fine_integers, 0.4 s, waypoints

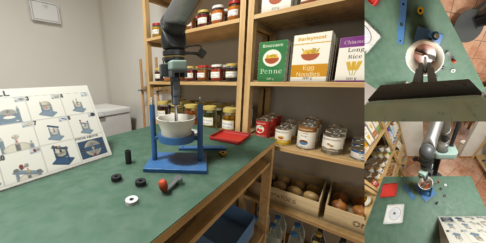R 593 -240 216, 0 0 -100, -84 54 0, 10. Base. Camera 166 212 292, 65 -73 -22, -75 -66 -2
59305,-23999,21644,15087,-27509,-40,951,0,0,0

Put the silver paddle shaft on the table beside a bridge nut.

59322,-24003,22747,15063,-27510,-53,0,-22,0,0
